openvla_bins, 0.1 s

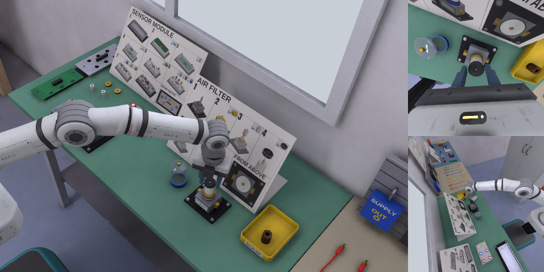R 19 144 1397, -6 66 75, 95 28 -16, 43. Camera 1266, 5 -66 -75

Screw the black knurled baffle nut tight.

128 128 128 131 101 98 99
